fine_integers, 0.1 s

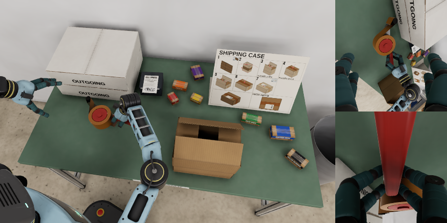R 541 102 100, -4 43 -90, -99 -11 -1, 15, tips 19 -14 130, 19 17 130, -19 17 131, -19 -15 131. L 402 274 340, 50 -20 -85, 86 0 51, 112, tips 19 66 131, 19 -66 131, -19 -66 131, -19 66 131. Base. Camera 198 -376 1062, 43 26 -86, 48 -88 -2
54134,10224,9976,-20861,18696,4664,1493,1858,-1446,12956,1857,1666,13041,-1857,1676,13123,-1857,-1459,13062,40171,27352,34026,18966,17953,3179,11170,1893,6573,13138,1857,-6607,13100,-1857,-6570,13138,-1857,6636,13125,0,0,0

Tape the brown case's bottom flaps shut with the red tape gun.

54127,10205,10256,-20820,18659,4800,43,1857,958,11749,1857,-2044,10682,-1857,-2357,10494,-1857,2317,10523,40196,27345,34012,18964,17958,3166,11170,1896,6569,13124,1857,-6590,13108,-1857,-6566,13142,-1857,6632,13129,-1,-2,1
